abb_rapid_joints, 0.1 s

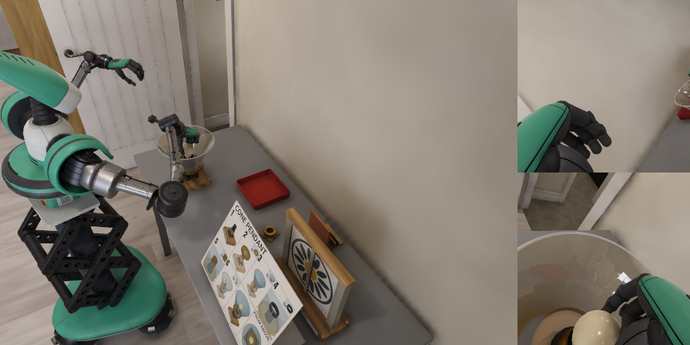R joints 63 56 -54 124 55 -77 41, 477 -139 188, 0 1 -100, 95 32 0, 35, tips 15 12 124, 16 77 125, 6 45 63, -10 43 56, -22 42 51. L joints 30 44 13 105 99 -75 -36, 507 263 339, 37 -52 -77, -45 63 -63, 35, tips 15 -22 124, 21 -72 125, 4 -72 125, -12 -72 121, -28 -75 109. Torso joints 265. Base. Camera -185 -1209 1141, 54 52 -66, 71 -71 2
T_ROB_R: MoveAbsJ [62.9,56.2,-54.4,123.6,55.1,-76.9,41.2], vmax, fine, tool0;
T_ROB_R: g_MoveTo 34.6;
T_ROB_R: Set_thumb [14.9,11.6,124.2];
T_ROB_R: Set_index [16.1,77.0,125.2];
T_ROB_R: Set_middle [6.2,45.4,62.7];
T_ROB_R: Set_ring [-10.1,42.7,55.6];
T_ROB_R: Set_little [-22.3,42.0,51.1];
T_ROB_L: MoveAbsJ [30.4,43.7,12.7,105.5,99.3,-74.8,-35.8], vmax, fine, tool0;
T_ROB_L: g_MoveTo 35.0;
T_ROB_L: Set_thumb [15.2,-22.0,124.0];
T_ROB_L: Set_index [21.1,-72.2,124.9];
T_ROB_L: Set_middle [4.3,-71.8,125.0];
T_ROB_L: Set_ring [-12.2,-72.0,121.3];
T_ROB_L: Set_little [-27.7,-74.8,109.2];
Set_torso [265.1];
Set_base [0.0,0.0,0.0];

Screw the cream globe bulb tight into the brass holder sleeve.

T_ROB_R: MoveAbsJ [63.6,51.3,-56.2,124.6,44.6,-89.6,61.3], vmax, fine, tool0;
T_ROB_R: g_MoveTo 19.5;
T_ROB_R: Set_thumb [14.8,30.2,121.7];
T_ROB_R: Set_index [16.6,62.0,122.7];
T_ROB_R: Set_middle [6.2,45.4,62.6];
T_ROB_R: Set_ring [-10.5,42.1,55.7];
T_ROB_R: Set_little [-21.9,42.1,51.3];
T_ROB_L: MoveAbsJ [30.6,43.7,12.4,105.3,99.2,-74.7,-35.8], vmax, fine, tool0;
T_ROB_L: g_MoveTo 34.8;
T_ROB_L: Set_thumb [15.3,-21.4,124.0];
T_ROB_L: Set_middle [4.3,-71.7,125.0];
T_ROB_L: Set_ring [-12.1,-71.9,121.2];
